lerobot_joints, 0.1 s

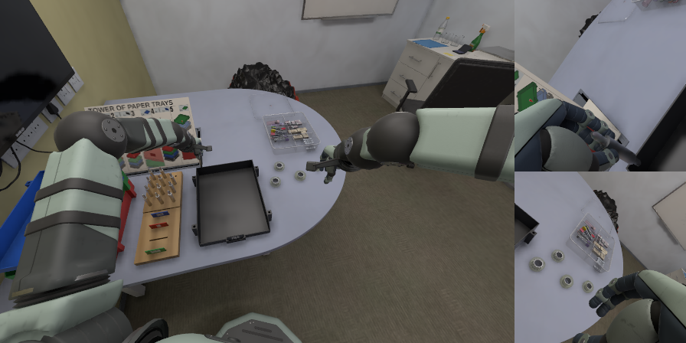R joints 147 19 46 116 46 -3 -5, 504 -98 308, 0 -1 -100, 100 10 0, 30, tips 13 18 105, 20 60 105, 5 61 105, -9 34 55. L joints 116 24 12 70 16 -5 -15, 661 358 140, 1 0 -100, -96 -27 -1, 2, tips 12 -33 103, 20 -53 106, 5 -42 103, -8 -34 51. Torso joints 724. Base. Camera 133 16 705, 65 12 -75, 19 -98 0
{"right_j1.pos": 147.0, "right_j2.pos": 19.5, "right_j3.pos": 45.9, "right_j4.pos": 115.5, "right_j5.pos": 45.8, "right_j6.pos": -2.7, "right_j7.pos": -5.0, "right_grip.pos": 37, "right_thumb_x.pos": 12.7, "right_thumb_y.pos": 18.0, "right_thumb_z.pos": 104.5, "right_index_x.pos": 19.5, "right_index_y.pos": 60.2, "right_index_z.pos": 105.2, "right_middle_x.pos": 5.1, "right_middle_y.pos": 60.5, "right_middle_z.pos": 105.3, "right_ring_x.pos": -8.6, "right_ring_y.pos": 34.2, "right_ring_z.pos": 55.3, "left_j1.pos": 115.5, "left_j2.pos": 23.7, "left_j3.pos": 12.1, "left_j4.pos": 70.1, "left_j5.pos": 15.7, "left_j6.pos": -5.3, "left_j7.pos": -15.1, "left_grip.pos": 2, "left_thumb_x.pos": 11.9, "left_thumb_y.pos": -33.3, "left_thumb_z.pos": 103.4, "left_index_x.pos": 20.1, "left_index_y.pos": -52.7, "left_index_z.pos": 105.7, "left_middle_x.pos": 4.7, "left_middle_y.pos": -42.2, "left_middle_z.pos": 103.0, "left_ring_x.pos": -8.2, "left_ring_y.pos": -33.8, "left_ring_z.pos": 50.7, "t1.pos": 724.2, "forward.pos": 0.0, "left.pos": 0.0, "turn_left.pos": 0.0}

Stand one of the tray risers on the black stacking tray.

{"right_j1.pos": 147.1, "right_j2.pos": 19.5, "right_j3.pos": 45.9, "right_j4.pos": 115.6, "right_j5.pos": 45.8, "right_j6.pos": -2.7, "right_j7.pos": -5.0, "right_grip.pos": 37, "right_thumb_x.pos": 12.8, "right_thumb_y.pos": 17.8, "right_thumb_z.pos": 104.5, "right_index_x.pos": 19.6, "right_index_y.pos": 60.4, "right_index_z.pos": 104.9, "right_middle_x.pos": 5.1, "right_middle_y.pos": 60.7, "right_middle_z.pos": 105.3, "right_ring_x.pos": -8.6, "right_ring_y.pos": 34.4, "right_ring_z.pos": 55.5, "left_j1.pos": 113.9, "left_j2.pos": 18.6, "left_j3.pos": 14.2, "left_j4.pos": 68.4, "left_j5.pos": 14.8, "left_j6.pos": -6.5, "left_j7.pos": -15.7, "left_grip.pos": 0, "left_thumb_x.pos": 14.2, "left_thumb_y.pos": -43.6, "left_thumb_z.pos": 99.1, "left_index_x.pos": 18.1, "left_index_y.pos": -40.7, "left_index_z.pos": 101.5, "left_middle_x.pos": 4.7, "left_middle_y.pos": -43.2, "left_middle_z.pos": 103.1, "left_ring_x.pos": -8.2, "left_ring_y.pos": -33.8, "left_ring_z.pos": 49.6, "t1.pos": 724.2, "forward.pos": 0.0, "left.pos": 0.0, "turn_left.pos": 0.0}
